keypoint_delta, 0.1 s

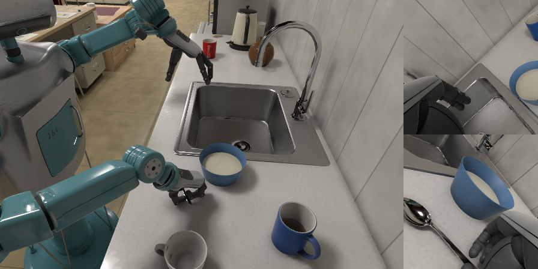R -21 564 432, 0 100 0, 91 0 42, 4, tips 18 33 106, 18 61 108, 6 44 74. L -31 331 691, 0 100 0, -100 0 8, 96, tips 15 12 123, 21 -106 124, 4 -106 125. Camera 560, 2 61 79, 100 -3 0

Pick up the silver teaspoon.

R500501500504499502496499498t500500500i501496500m500499500 L500500500
